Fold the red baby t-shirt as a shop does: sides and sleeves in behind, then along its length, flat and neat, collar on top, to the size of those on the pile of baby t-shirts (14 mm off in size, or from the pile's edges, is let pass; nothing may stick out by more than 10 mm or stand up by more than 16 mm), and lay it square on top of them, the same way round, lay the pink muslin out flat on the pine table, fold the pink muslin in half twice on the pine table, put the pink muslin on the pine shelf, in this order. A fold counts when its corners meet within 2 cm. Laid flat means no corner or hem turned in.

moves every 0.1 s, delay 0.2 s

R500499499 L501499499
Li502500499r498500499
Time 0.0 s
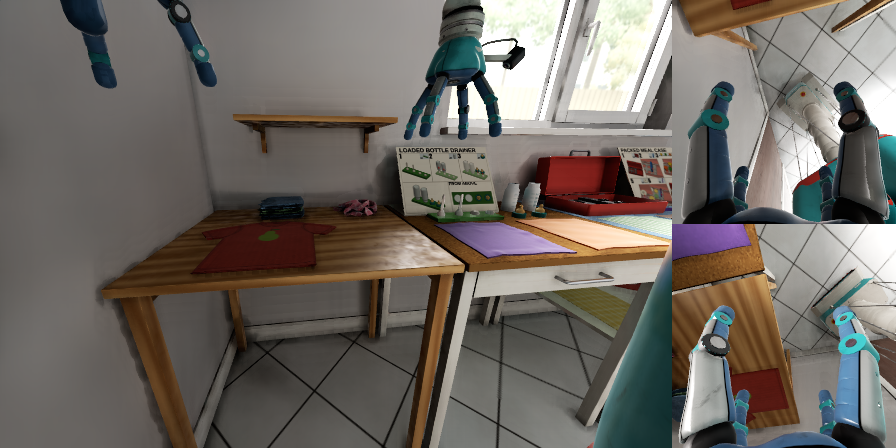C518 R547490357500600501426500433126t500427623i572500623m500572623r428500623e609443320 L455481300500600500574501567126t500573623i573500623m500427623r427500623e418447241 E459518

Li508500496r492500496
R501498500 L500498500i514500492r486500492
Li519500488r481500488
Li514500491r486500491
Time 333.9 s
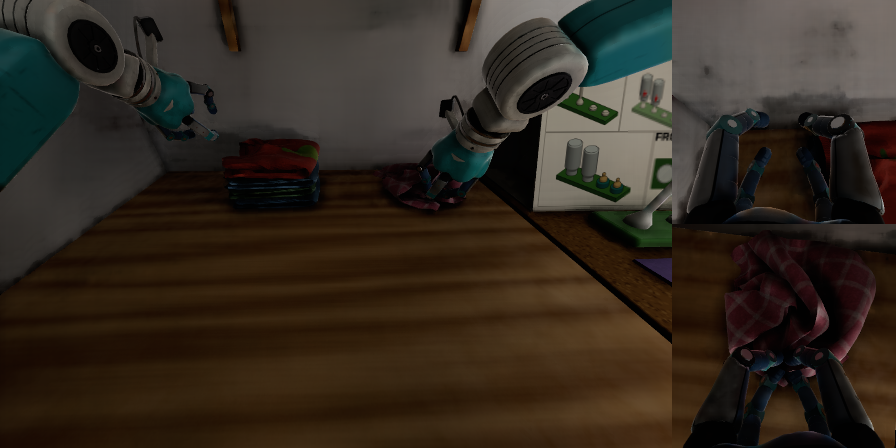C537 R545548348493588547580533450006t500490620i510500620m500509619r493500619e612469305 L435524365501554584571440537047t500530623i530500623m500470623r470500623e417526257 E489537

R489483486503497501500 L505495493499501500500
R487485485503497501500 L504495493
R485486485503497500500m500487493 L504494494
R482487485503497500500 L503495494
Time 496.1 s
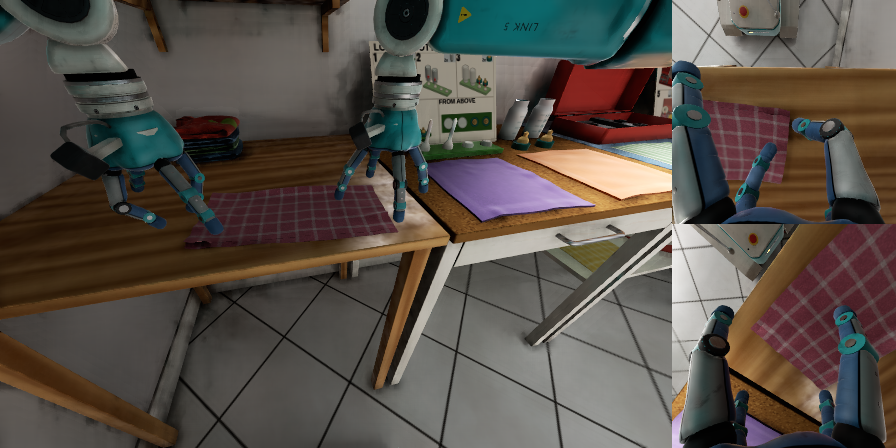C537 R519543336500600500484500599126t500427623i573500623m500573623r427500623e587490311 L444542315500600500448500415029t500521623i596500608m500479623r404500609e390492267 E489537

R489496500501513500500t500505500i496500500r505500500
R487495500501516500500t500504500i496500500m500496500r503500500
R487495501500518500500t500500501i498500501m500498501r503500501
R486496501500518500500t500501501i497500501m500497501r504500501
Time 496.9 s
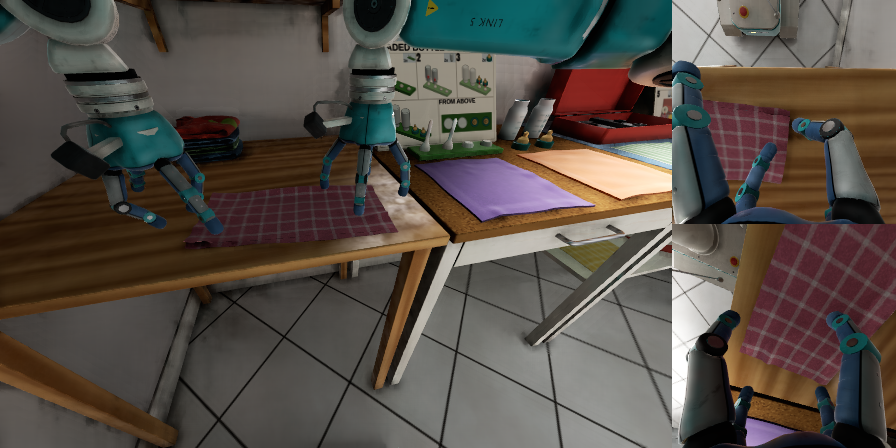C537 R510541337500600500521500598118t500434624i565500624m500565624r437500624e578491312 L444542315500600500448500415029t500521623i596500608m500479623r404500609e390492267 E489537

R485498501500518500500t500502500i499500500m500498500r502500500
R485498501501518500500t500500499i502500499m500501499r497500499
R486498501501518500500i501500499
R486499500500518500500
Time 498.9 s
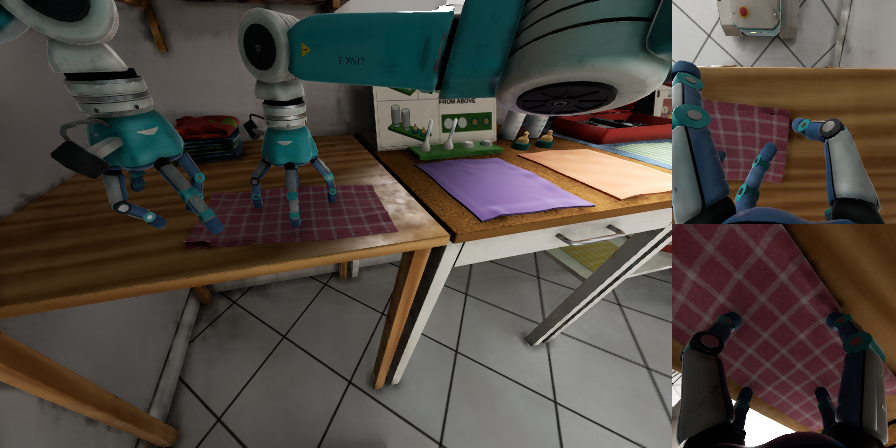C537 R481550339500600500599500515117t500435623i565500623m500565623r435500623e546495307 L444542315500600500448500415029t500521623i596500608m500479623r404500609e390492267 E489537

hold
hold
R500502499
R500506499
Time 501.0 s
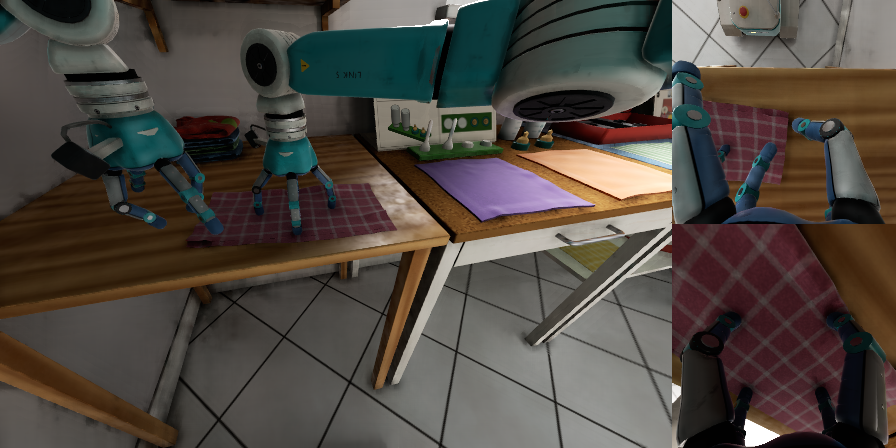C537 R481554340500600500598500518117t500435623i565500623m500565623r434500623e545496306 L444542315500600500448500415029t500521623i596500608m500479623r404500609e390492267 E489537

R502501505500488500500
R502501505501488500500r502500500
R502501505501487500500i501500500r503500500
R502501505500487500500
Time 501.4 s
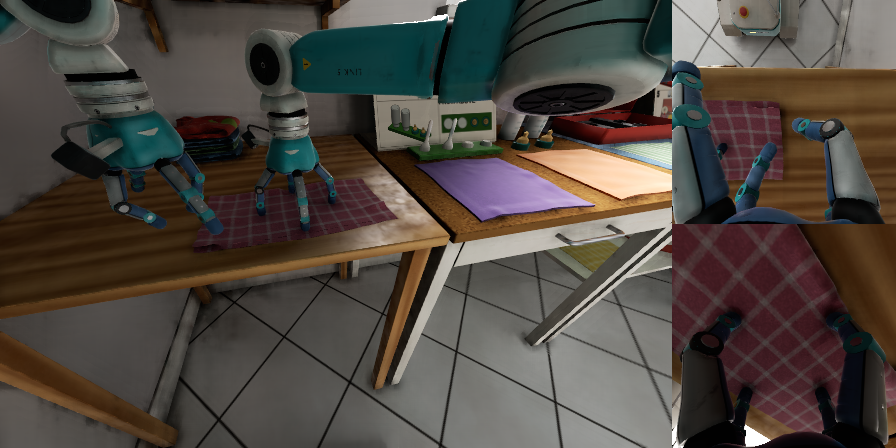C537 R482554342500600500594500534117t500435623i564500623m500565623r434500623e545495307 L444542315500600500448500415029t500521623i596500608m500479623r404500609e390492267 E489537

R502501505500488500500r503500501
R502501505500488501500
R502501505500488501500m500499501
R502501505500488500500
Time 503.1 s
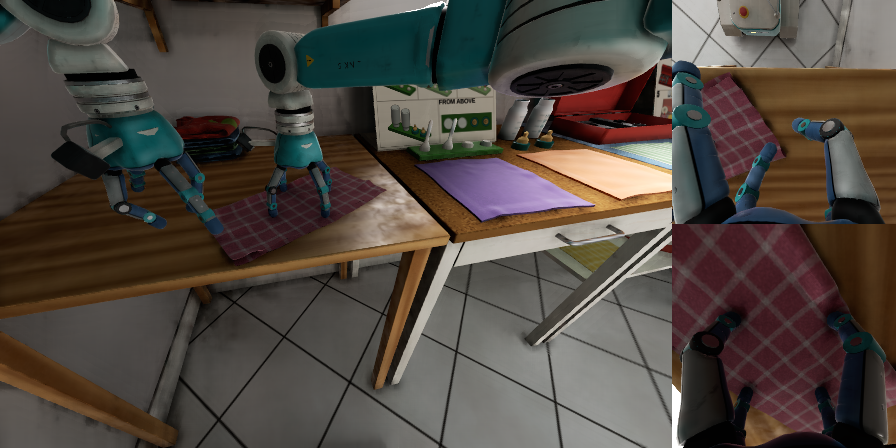C537 R483554347500600500569500572116t500435623i565500623m500564623r435500623e543492307 L444542315500600500448500415029t500521623i596500608m500479623r404500609e390492267 E489537

R503502502500485501500
R503502502500485501500m500501500e502504499
R503502501500485501500
R502502500500485501500
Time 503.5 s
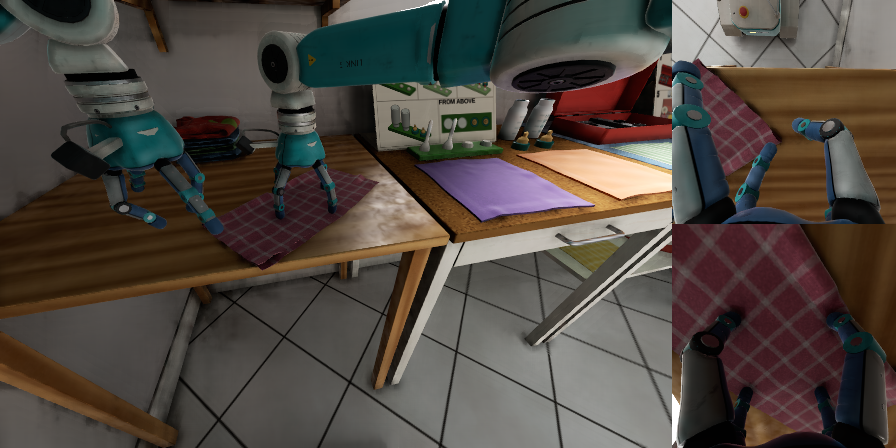C537 R484554348501600500553500585116t500435623i565500623m500564623r435500623e544491308 L444542315500600500448500415029t500521623i596500608m500479623r404500609e390492267 E489537

R502502501501485501500
R502501501501485501500
R503501500500485501500r503500501
R503502500500485501500
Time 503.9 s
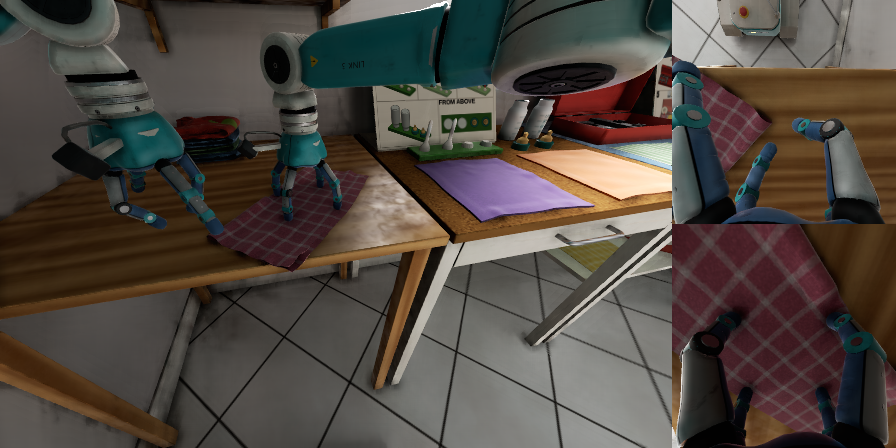C537 R485554348501600500534500594117t500435623i565500623m500565623r435500623e544492308 L444542315500600500448500415029t500521623i596500608m500479623r404500609e390492267 E489537

R502502500500485501500
R502501499500485501500
R502502498500485501500
R503502497500485501500i500500501m500499501
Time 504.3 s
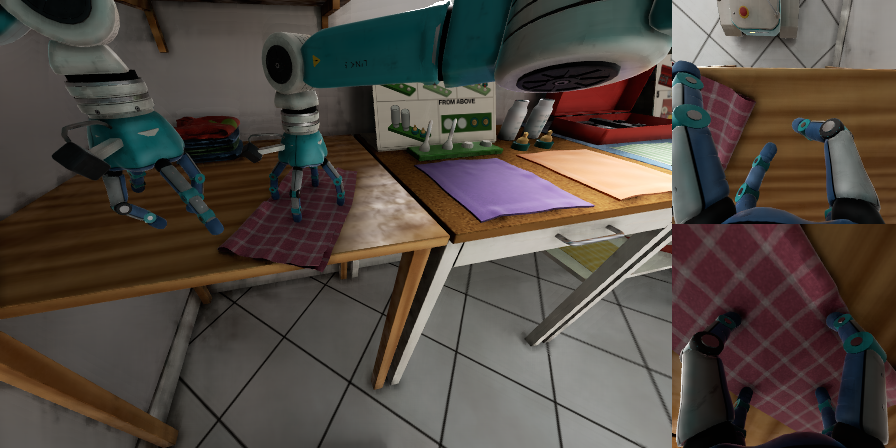C537 R486554348501600500513500599117t500435623i565500623m500565623r435500623e545491308 L444542315500600500448500415029t500521623i596500608m500479623r404500609e390492267 E489537

R503502495500485501500
R502502495500486501500
R502502495500487501500r503500500
R502502496500489501500
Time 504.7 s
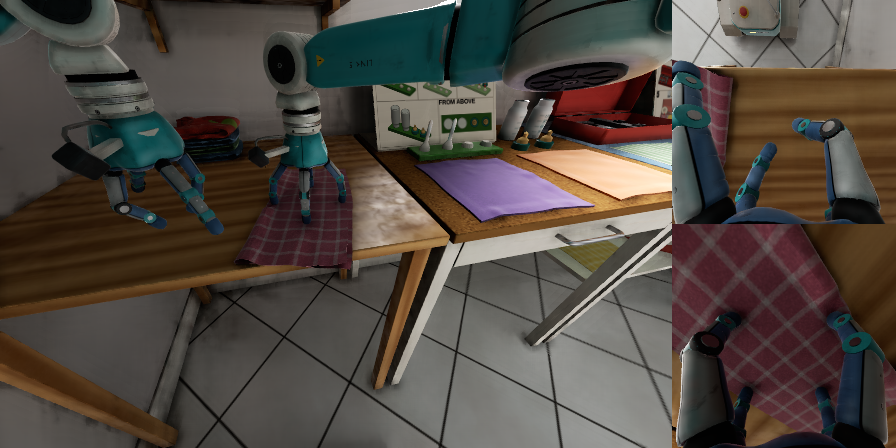C537 R486554347500600500492500600117t500435623i565500623m500565624r435500623e547491309 L444542315500600500448500415029t500521623i596500608m500479623r404500609e390492267 E489537

R502502497499492501500m500499500
Ri499500500r502500501
hold
R501502499500499500500
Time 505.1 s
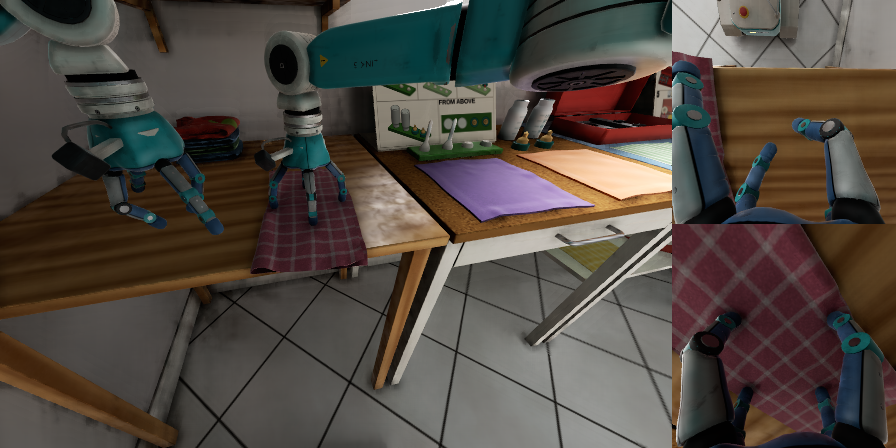C537 R487554346500600500479500598117t500435623i565500624m500565624r436500623e549491309 L444542315500600500448500415029t500521623i596500608m500479623r404500609e390492267 E489537

Rm500498500
Ri499500500
Rm500499499r501500501
hold
Ri499500500
R501502497m500501500
R502502495
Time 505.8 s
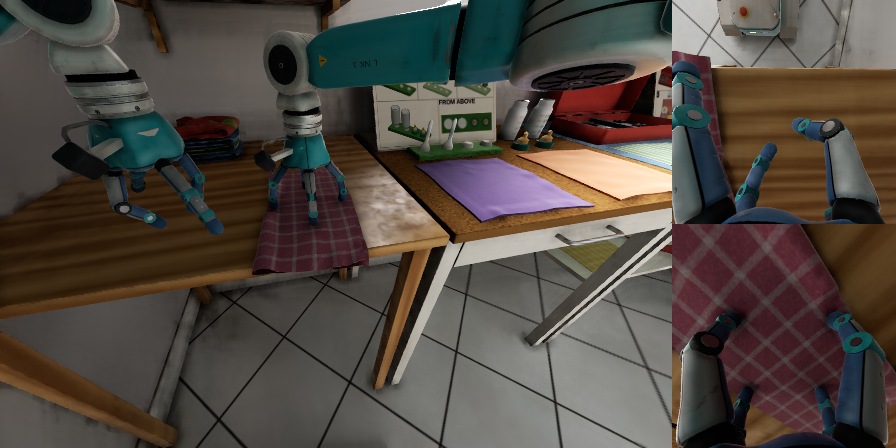C537 R487554346501600500479500598115t500435623i565500623m500563623r436500623e549491309 L444542315500600500448500415029t500521623i596500608m500479623r404500609e390492267 E489537

R502502494
R502502494
hold
hold
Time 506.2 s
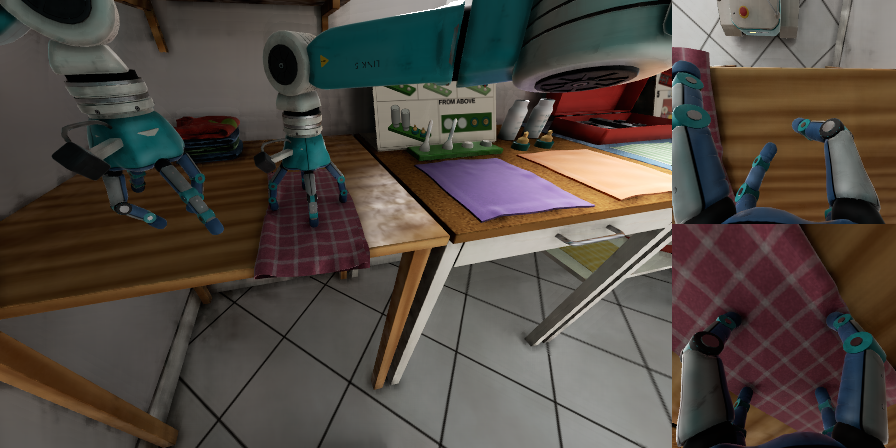C537 R487554344501600501478500598116t500435623i565500623m500565623r435500623e550491309 L444542315500600500448500415029t500521623i596500608m500479623r404500609e390492267 E489537

hold
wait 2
Rt500501500r502500500 Lt500501500m500498500
Lt500511503i495500504m500488503r505500503
Lt500527505i487500510m500470505r513500510
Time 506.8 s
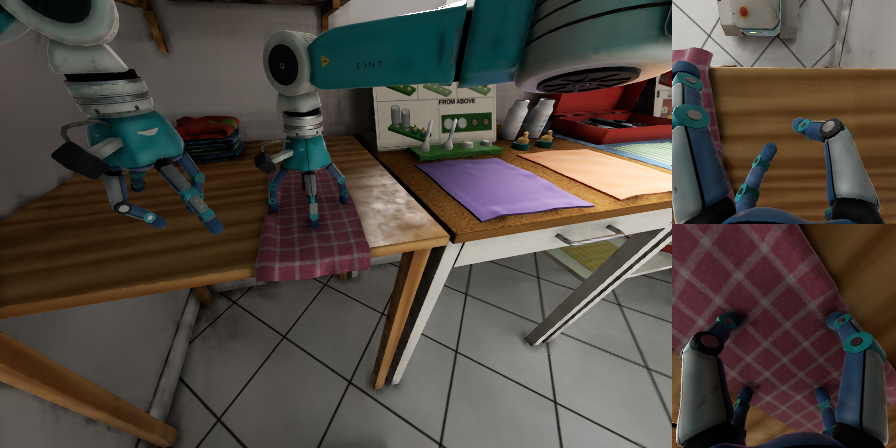C537 R487554344501600500478500598116t500435623i565500623m500565623r435500623e550492310 L444542315500600500448500415029t500521623i596500608m500479623r404500609e390492267 E489537

R501501498 Lt500542501i480500513m500457501r519500512
Lt500540496i481500511m500460496r518500510
Rt500500501r502500501 Lt500525495m500474495
hold
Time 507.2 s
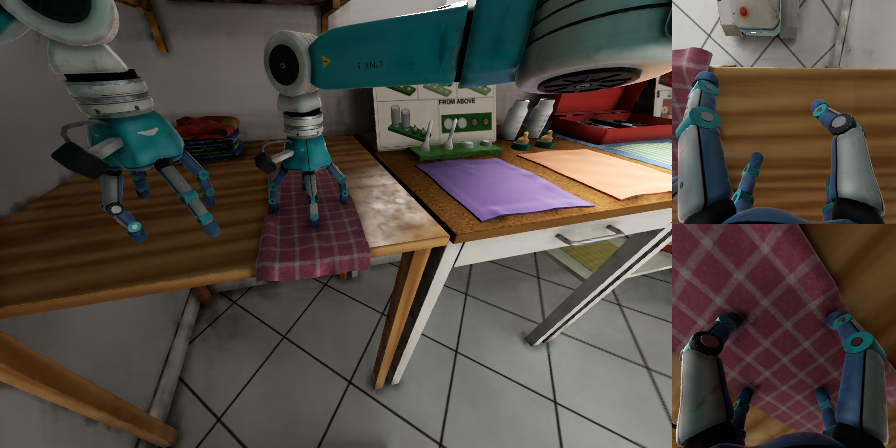C537 R487554344500600500478500598116t500436623i565500623m500565623r435500623e550492310 L444542315500600500448500415096t500555628i582500619m500446628r418500619e390492267 E489537

hold
Rt500499500
hold
Le502505500
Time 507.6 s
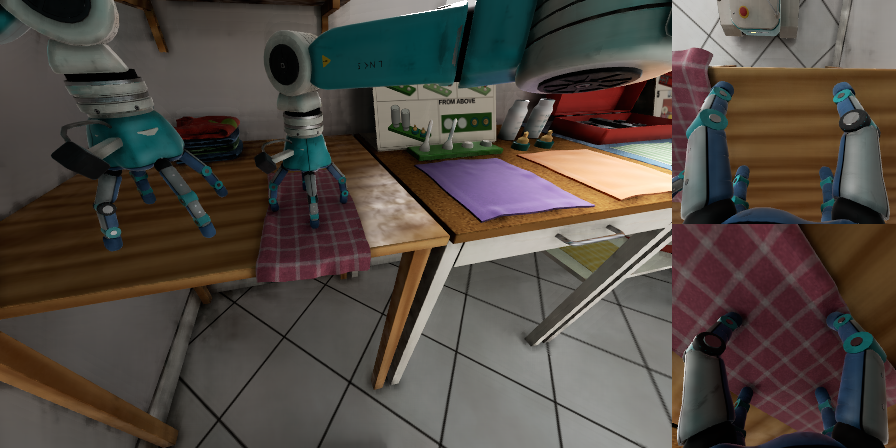C537 R487554344501600500478500598116t500436624i565500623m500565623r435500623e550492310 L444542315500600500448500415126t500572623i573500623m500428624r427500623e390492267 E489537

Le506516497
Le509525495
Rt500500499 Le512528494
Le514528494
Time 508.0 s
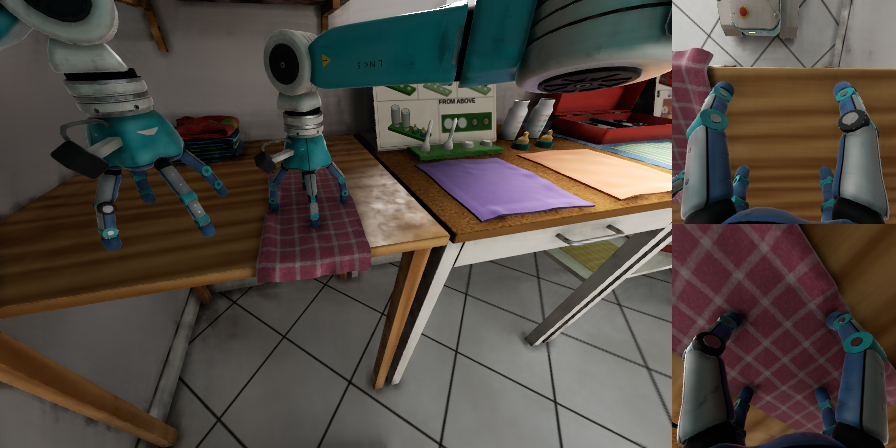C537 R487554344501600500478500598116t500435624i565500623m500565623r436500623e550492310 L444542315500600500448500415126t500573623i573500623m500427624r427500623e391495267 E489537

Le515524494
hold
hold
Rr501500501
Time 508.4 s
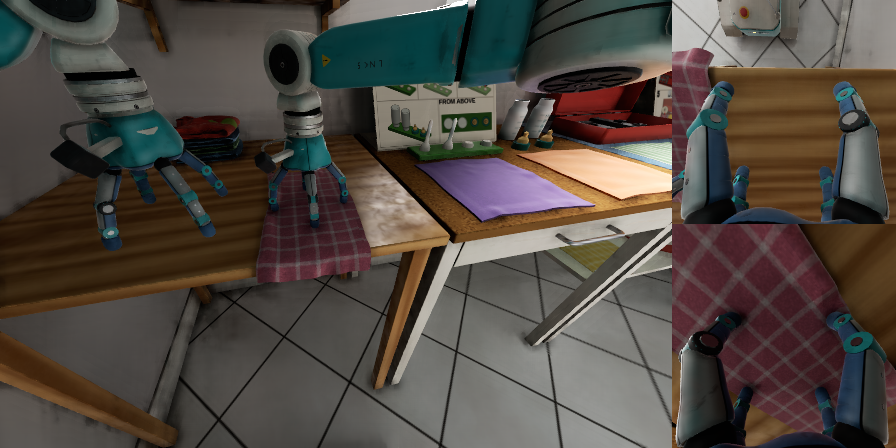C537 R487554344501600500478500598116t500435623i565500623m500565623r435500623e551492310 L444542315500600500448500415126t500573623i573500623m500427624r427500623e396506264 E489537

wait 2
R501493499i500500501 L502497496502498497500t500495500i494500501m500505500r506500501
R501484499 L503496493504495494500t500488500i487500501m500512500r513500501e487499493
R500475499 L505495489506492492500t500488500i488500500r512500500e480497488
R500473499500500501500t500505500i497500499m500495500r502500499 L506495486508490490500t500491499i490500499m500510499r510500499e479500484
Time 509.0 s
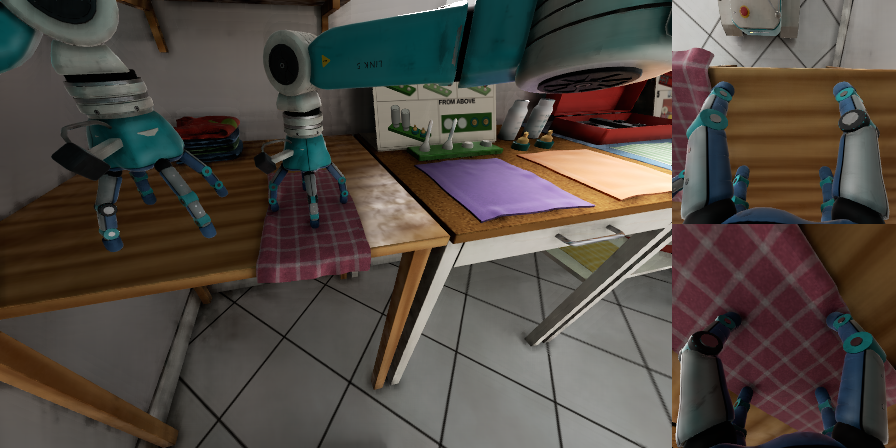C537 R487553344501600500478500598116t500435623i565500623m500565623r436500624e551491310 L445542314502600501449502414126t500571623i571500623m500429624r428500623e396508263 E489537

R502481498503499505500t500512500i490500499m500487500r510500499 L508497485508489489500t500494499i490500499m500510499r510500499e483508479
R504491495505498509500t500512500i490500499m500487500r510500499e528509502 L508499485508489488500t500495500i489500500m500510500r511500500
R510497489507498513500i488500500m500487501r511500500 L509499486508490488500t500495500i488500500m500511500r512500500
R515499483508498515500t500505500i487500500m500487500r512500500 L510500487508490489500t500494500i488500500m500512500r512500500
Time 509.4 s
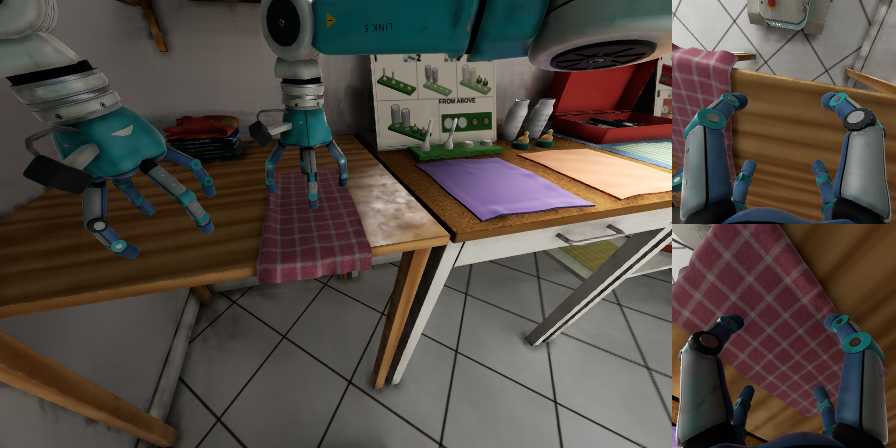C537 R488544344497600502478498597106t500440623i561500623m500559623r440500624e555488312 L448540310514598513463518409101t500558623i556500623m500443623r443500623e388508256 E489537

R521498476509497516500t500504500i487500500m500488500r512500500 L511501487508489489500t500493500i488500500m500511500r512500500
R526499470508496516500t500505500i488500500m500488500r512500500 L511503487508489489500t500492500i488500500m500512500r512500500
R530499464508496516500t500507500i488500500m500488500r512500500 L511503488508490489500t500491500i488500500m500512500r512500500
R533499460508497515500t500508500i488500500m500488500r512500500 L511504488508490489500t500491500i488500500m500512500r512500500
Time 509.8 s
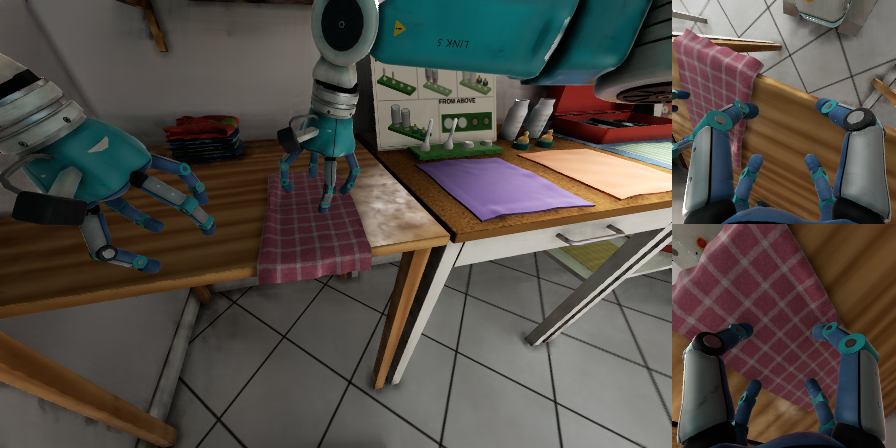C537 R493544338476596513476481595081t500450623i546500623m500544623r454500623e576495311 L452541305527592528482534408081t500551623i542500623m500456623r457500623e385516246 E489537

R535498458508497515500t500510500i488500500m500489500r512500500 L512504489508490490500t500488500i495500500m500507500r505500500
R534498458507497514500t500512500i495500500m500495500r505500500 L512505490508491491500t500488500i494500500m500506500r505500500
R528498465506498511500t500512500i495500500m500496500r505500500 L509504492506493492500t500488500i497500500m500504500r504500500
R519498475504498507500i499500500m500499500r501500500 L506502495504495494500t500498500i494500499m500506499r506500499
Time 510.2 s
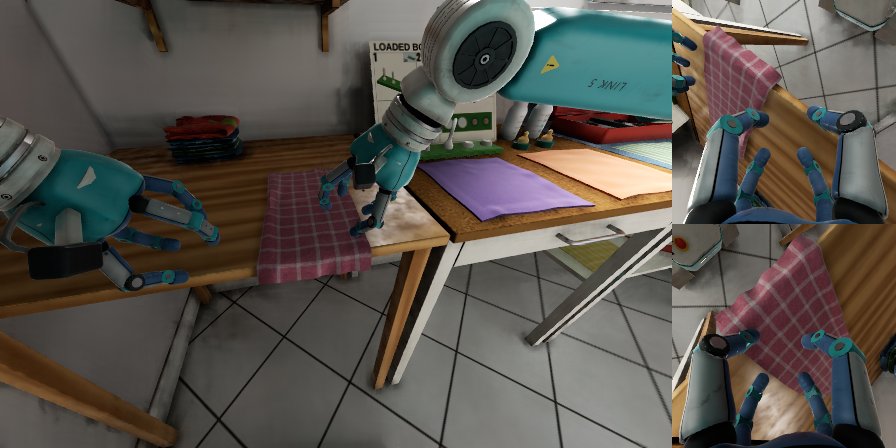C537 R507544322455586523478465591058t500459623i532500623m500530623r468500623e603501301 L457543300536583543502546411056t500539623i530500623m500469623r470500623e386524234 E489537

R510499487502499503500t500500499i494500499m500495499r506500499 L503501498t500498499i491500498m500509498r509500498
Rt500502500i498500500m500499500r502500500 Lt500499500i498500500m500502500r501500500
Rt500502500i497500499m500497499r504500499 Lt500494499i496500499m500504499r504500499
Rr502500499 Lt500498501i504500501m500496501r496500501
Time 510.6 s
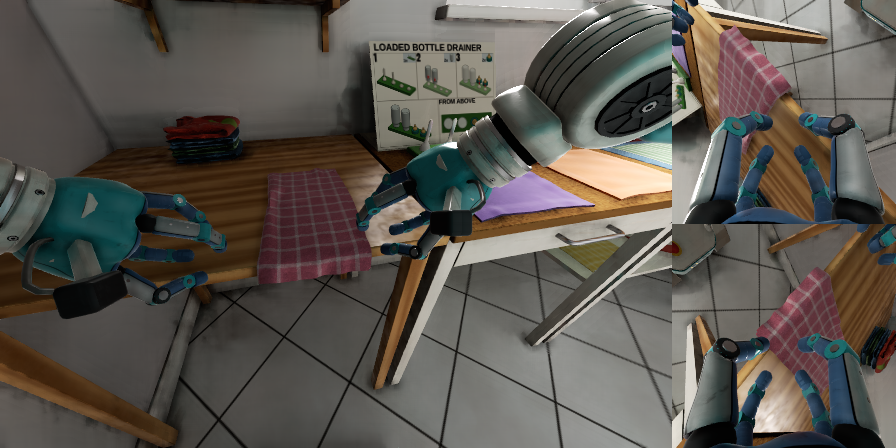C537 R516544312445579527480456588044t500470623i528500623m500527623r472500623e617503291 L460544299539576552513551415042t500531623i524500623m500475623r476500622e389529227 E489537

R500499499500500501500t500502500i500500501m500501500r500500501 Lt500498501
R500502498501499503500i498500500m500498500r502500500 L503502499501498498500
R500506497502499504500i497500500 L507506499503496496500
R501511495503499506500i499500499m500499500r501500499 L510509498505494495500
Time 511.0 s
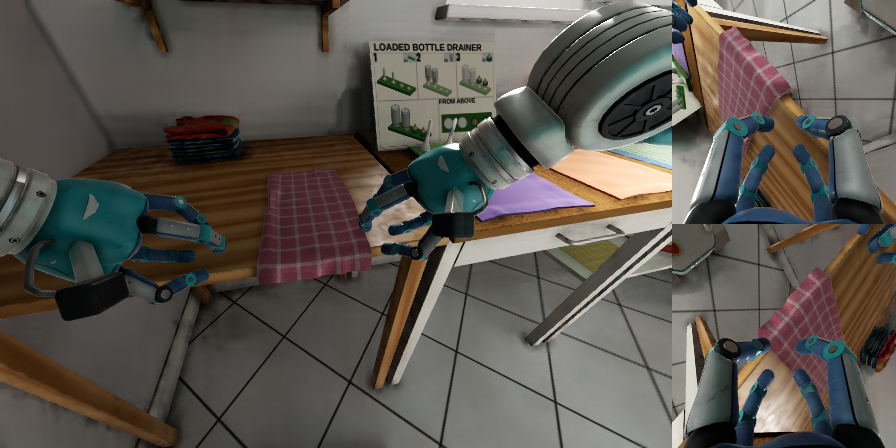C537 R516544312444579527481456588040t500472623i526500623m500525622r475500623e618503290 L460544298539577551513551415038t500527623i524500623m500475623r475500623e389529227 E489537

R501514493504499509500t500501500i502500500m500503500r498500500 L512512497505493493500
R501515492505499510500m500503501 L514514497506493492500
R501515492505499510500i502500501 L514514498506493493500
R501515493504499509500 L514513498506493493500
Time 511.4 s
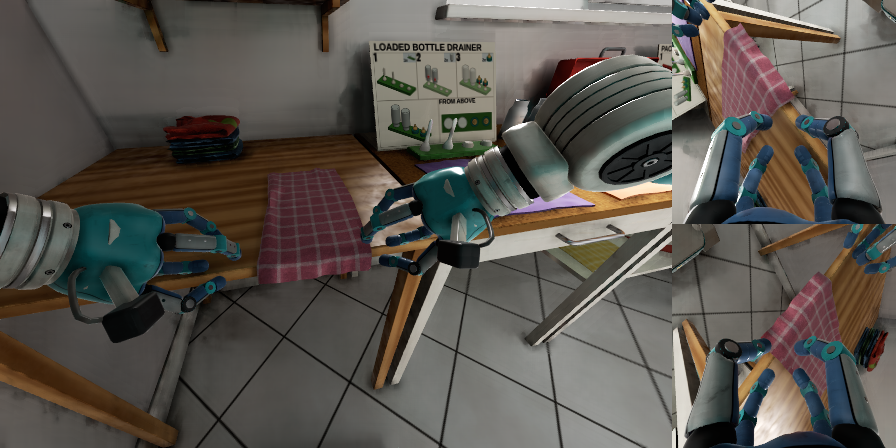C537 R516549310437572529483451586038t500473623i525500622m500524623r476500622e621507284 L464549298540570559524554419039t500526624i526500623m500474623r474500623e393535220 E489537

R501513494504499508500e505517473 L513512498505494493500
R500510495503500506500e503517475 L509509498504495495500
R500506496502500505500e501512482 L506505498503496496500
L503502499
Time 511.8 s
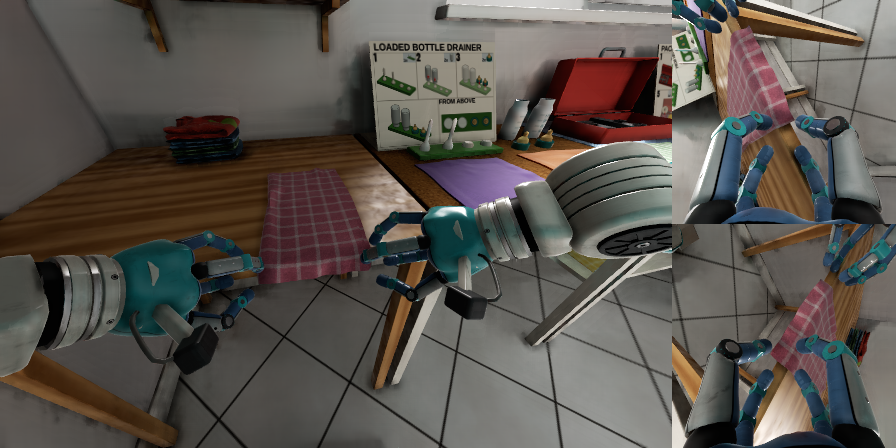C537 R516555307427561532489444582040t500473623i527500623m500526623r474500623e625514273 L470555298541561568537557427039t500526624i526500623m500474623r474500623e402541209 E489537

R500500499
hold
hold
R500499500503498499500t500495501i505500500m500505500r495500501 L501500500501502502500t500504500i504500500m500497500r497500500
R500500500505496498500t500492501i508500500m500508500r492500501e499503497 L502501500503504504500t500508500i509500500m500492500r492500500
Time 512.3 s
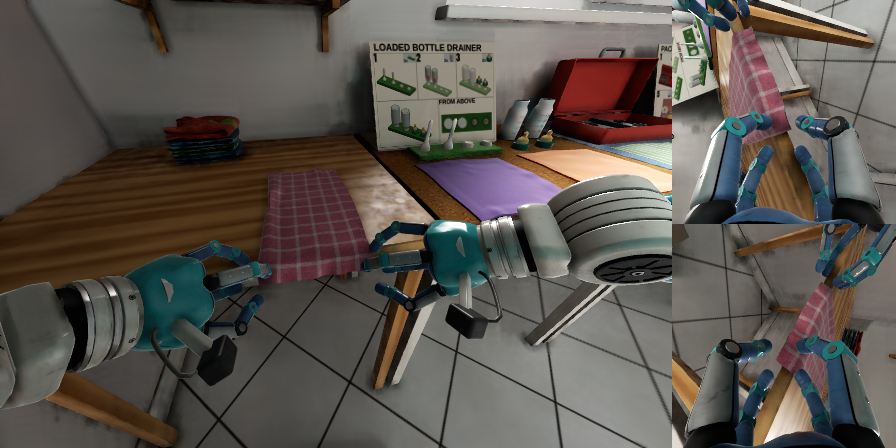C537 R516558306425557532491442581040t500473623i527500623m500526623r474500623e625517269 L472557298540558571542558430039t500526624i526500623m500474623r474500623e405542206 E489537

R499502499507495497500t500493500r493500500 L503502501504505507500i508500500
R497502498509494496500e496507495 L504503500505506509500
R496501499510493496500e495508495 L506503500505507509500
R496501499510493496500e495508496 L506502501505508509500
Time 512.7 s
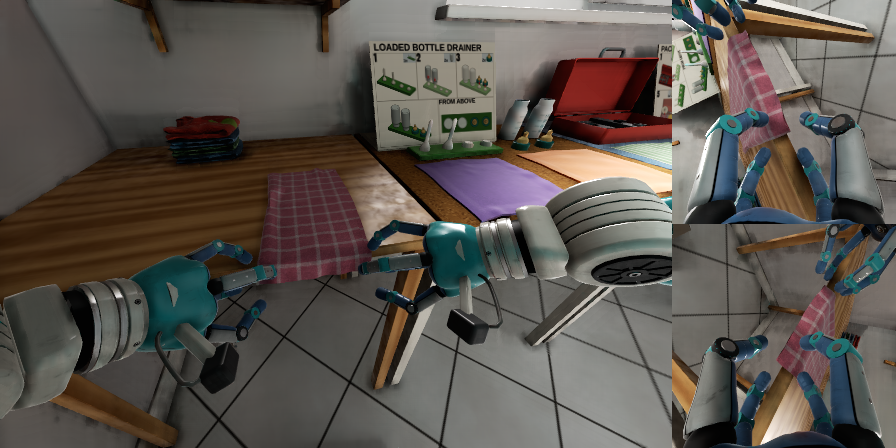C537 R516558306425557532486438577053t500467623i533500623m500533623r468500624e625518268 L473557298540557571535562430051t500533624i532500623m500468623r468500623e404542207 E489537

R495500499509493496500r499500500e495507498 L507500502505507508500
R494499499507495497500e494506499 L507499502504505506500
R492499499504497498500e493506501 L508498502502503504500
R490499499t500504500i495500500m500495500r504500500 L509498503t500496500i495500500m500505500r504500500
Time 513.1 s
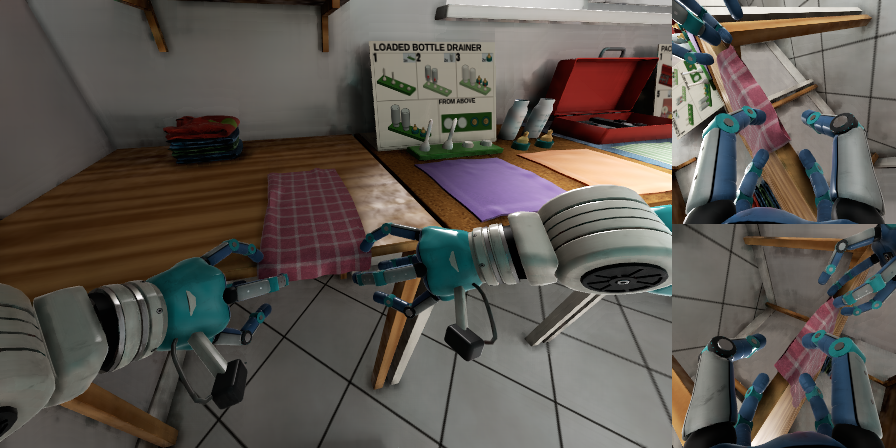C537 R514559306425557533474429565056t500466623i535500623m500534623r466500623e623521266 L475559299540557571519571432055t500534624i534500623m500466623r466500623e403541211 E489537

R490497500 L509498503t500496499i495500499m500505499r504500499
R490496499t500501500i497500499m500497499r503500500 L508497503t500492497i489500497m500511497r510500497
R491495499t500506498i490500497m500490497r510500497 L507496502t500494500i495500500m500505500r504500500
R492493500t500504500i495500500m500495500r505500500 L505494502i497500501m500503501r503500501
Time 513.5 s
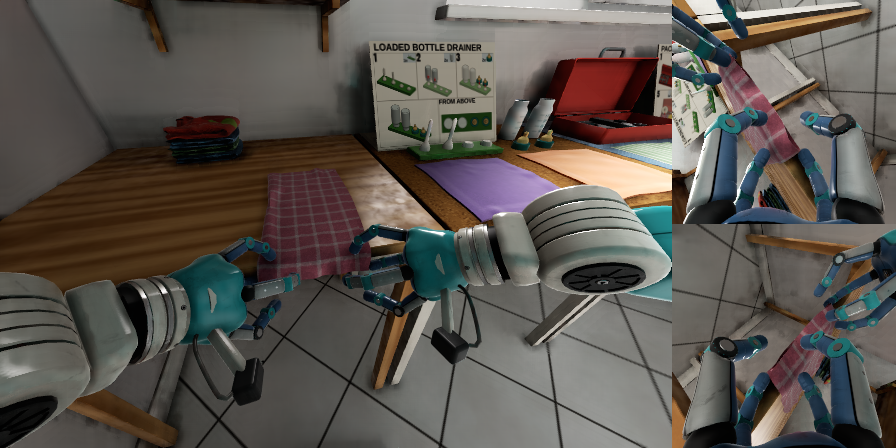C537 R510559305425557533471427562050t500468623i532500623m500531623r468500623e619524267 L479559300540558571515573433049t500531623i532500623m500469623r468500623e405542214 E489537

R494491500 L504492502i499500501m500501501r501500501
R496491500t500502501r501500501 L502491501t500498499i497500499m500503499r503500499
R498492501t500502500i496500499m500495499r504500499 L501492501t500492497i489500496m500511496r510500497
R499493501t500508497i487500495m500487495r512500495 L501494500t500501500i500500501m500500501r501500501
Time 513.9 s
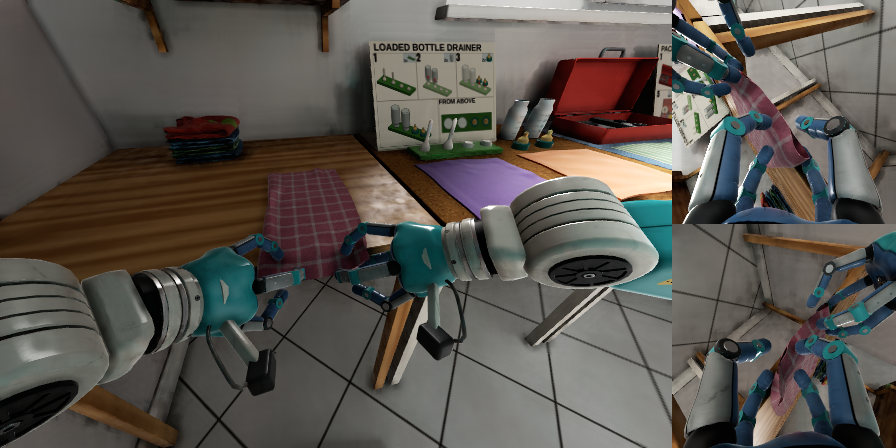C537 R506557305425557533471427562040t500473622i526500623m500526623r474500623e616525268 L481557301540558571515573433038t500525623i526500623m500474623r473500623e407542216 E489537

Rt500502499i497500499m500497499r503500499 L500496500t500502501
Rt500499501i504500502m500504502r497500502 Li505500502m500495502
Ri507500503
Lt500501500
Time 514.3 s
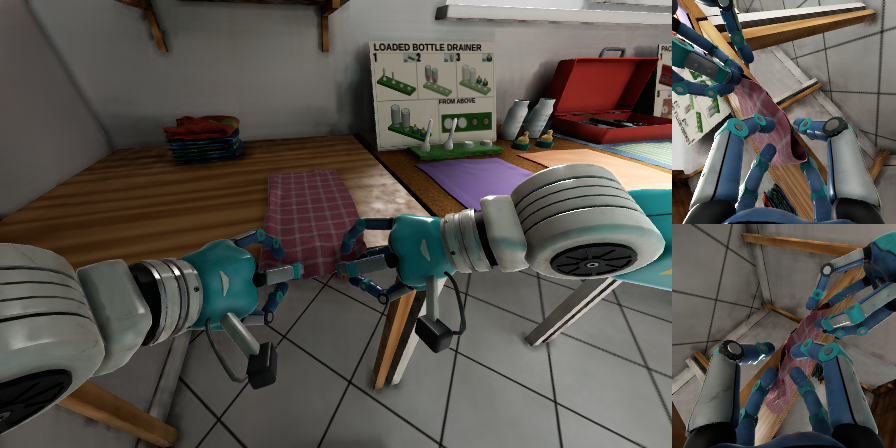C537 R506555306425557533471427562027t500478621i518500620m500518620r481500620e616525269 L481555301540558571515573433033t500524623i523500623m500477623r477500623e408542217 E489537

Rm500502500
Rr499500500 Lr498500500
Rt500501500i498500500m500497500r502500500 Lt500499500i498500500m500502500r500500501
R501498500t500505500i495500500m500495500r505500500 L499498500t500496500i495500500m500505500r504500500
R502498501t500506500i493500500m500493500r507500500 L497498501t500494500i493500500m500507500r506500500
R503498503t500510500 L495499501t500493500i493500500m500506500r506500500
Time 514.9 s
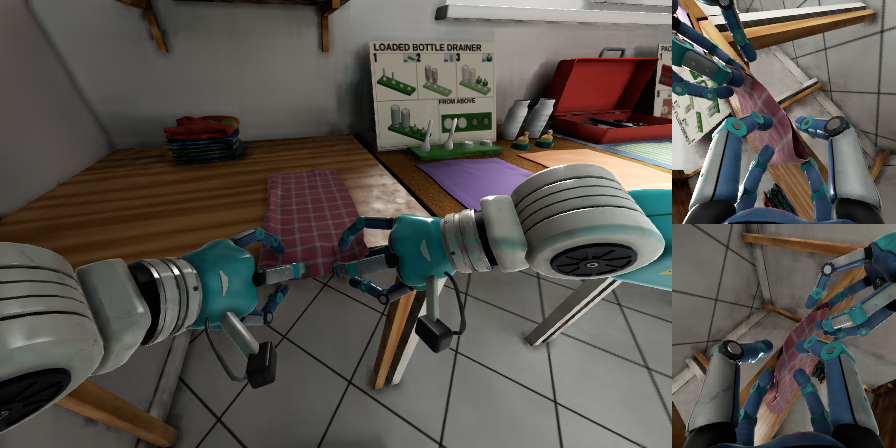C537 R506555306425557533471427562036t500475623i525500623m500524623r476500623e616525269 L481555301540558571515573433036t500525623i525500623m500475623r476500623e407542217 E489537

R504499504t500505500i494500500m500494500r505500500 L494499501t500496498i493500497m500507497r507500497
R505499505t500505500i494500500m500495500r505500500 L493499501t500492497i488500495m500512495r511500496
R505500505t500505500i494500500m500495500r505500500 L493499501t500495498i491500496m500509496r508500497
R503499503i494500500m500494500r506500500 L496499501
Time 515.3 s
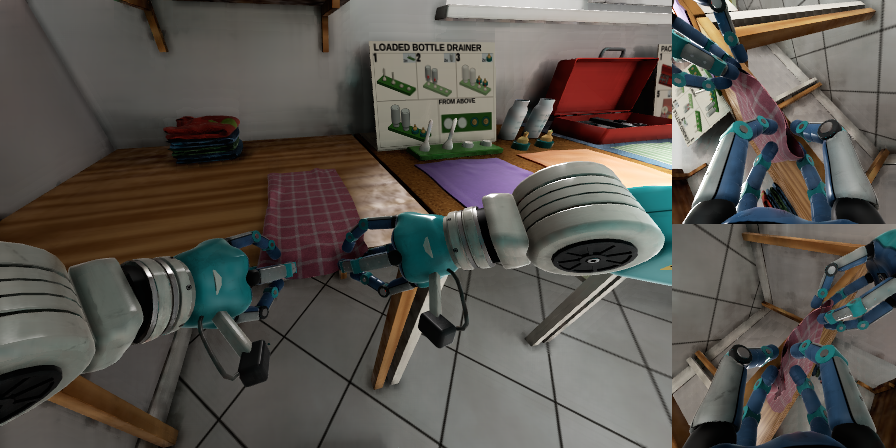C537 R507555307425557533471427562020t500484623i518500623m500518623r482500623e617524270 L479555302540558571515573433022t500518623i517500623m500482623r483500622e406542217 E489537

Rt500505500i494500500m500494500r506500500 L498499500t500498500m500503499r503500499
R500498500t500505500i494500500m500494500r506500500 Li498500499m500503499r503500499
Rt500505500i494500499m500494499r506500499 Lt500498499i498500499
Rt500505500i493500499m500493499r507500499 Lt500498499i497500499m500504498r504500498
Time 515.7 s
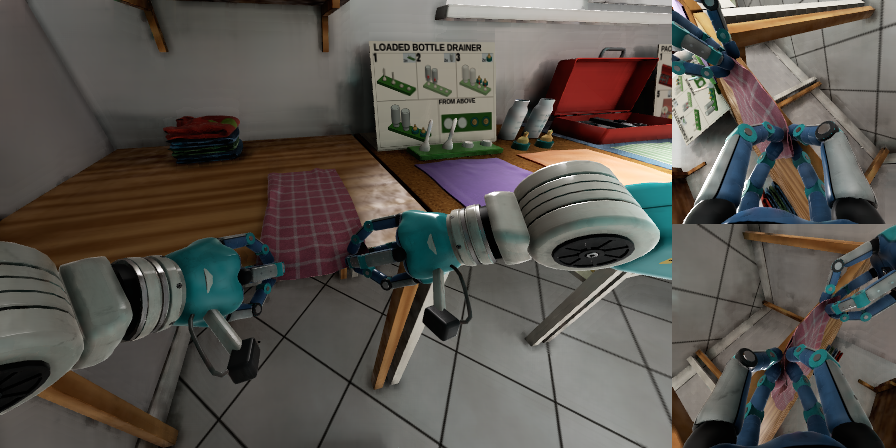C537 R508555308425557533471427562009t500489623i511500624m500511624r488500624e618523270 L478555302540558571515573433009t500513621i509500619m500490619r490500620e404541216 E489537

Rt500507499i491500500m500492500r507500499 Lt500498499i496500499m500505498r505500498
Rt500502499i490500501m500491501r509500501
Ri492500499r511500500 Lt500498500m500505498
Rt500508496i489500495m500490495r512500496 Lt500497499i496500498m500506497r506500497
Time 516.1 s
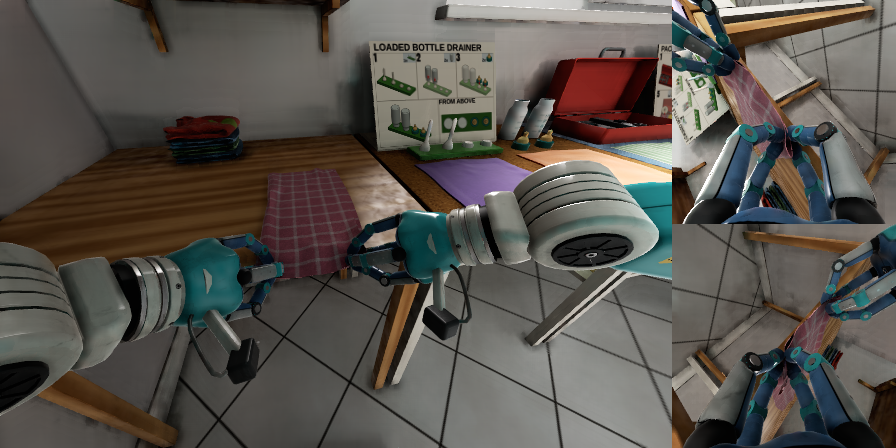C537 R508555309425557533471427562005t500491625i509500626m500509626r490500625e618522271 L477556302540558571515573433007t500511620i508500619m500491620r491500620e404541216 E489537

Rt500513494i481500490m500481489r517500488 Li495500498
Rt500518490i474500483m500473482r524500481 Lt500497499m500507497r507500497
Rt500519489i471500481m500471480r526500479
Lt500496499i494500497r508500497
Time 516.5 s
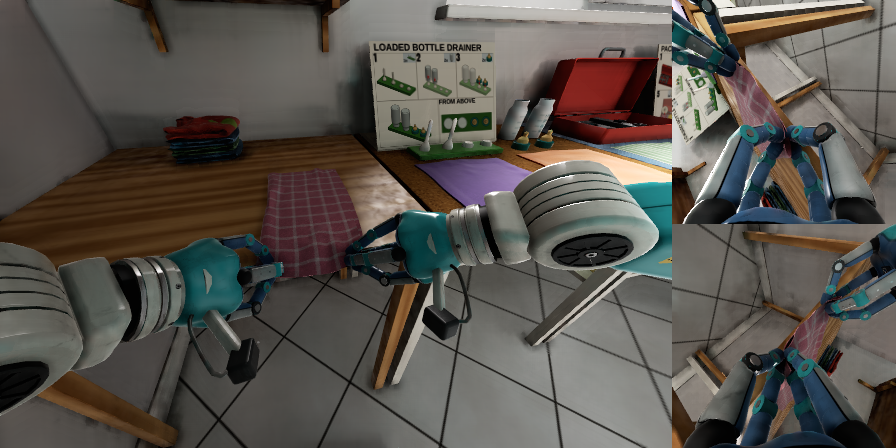C537 R508555309425557533471427562005t500491625i509500628m500509628r492500628e618522271 L477556302540558571515573433006t500511620i508500620m500491620r491500620e404541216 E489537

Lt500496498i493500497m500508496r508500496
Lt500495498m500509496r509500496
L500498500t500495497i492500496m500510495r510500495
R501494499497502502500 L500494500499500497500t500494497i491500495
R502489499494503503500 L500489499498499494500m500511494r511500494
R502483499491505505500 L499483498496498490500e495498502
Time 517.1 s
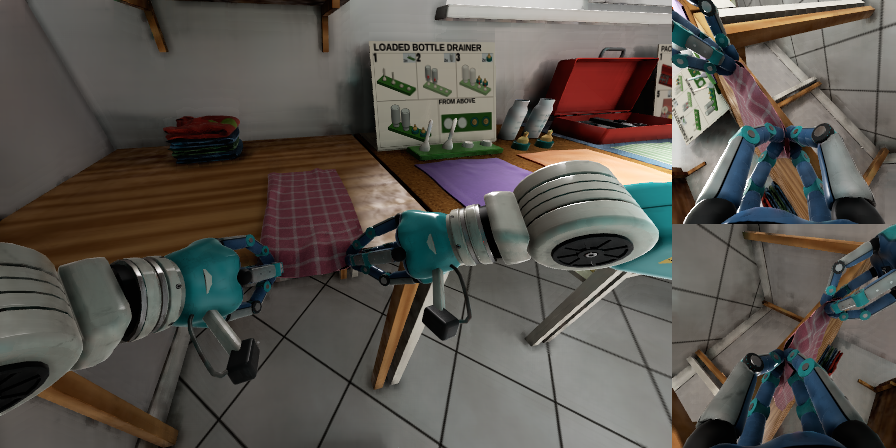C537 R508555309425557533471427562002t500492625i508500627m500508627r492500626e618523271 L477556302540558571515573433006t500510621i508500620m500491621r491500621e404541216 E489537

R502480500489507507500m500473482 L499480498494497488500t500494497i490500495m500511494r511500494e496498502
R502479499487508508500 L499478499493496487500t500493496i490500494r512500493e498498502
R503479499487508508500 L499479499493496486500m500512493
R502480499487508508500r526500482 L499480499493496486500i489500494m500513493r513500493
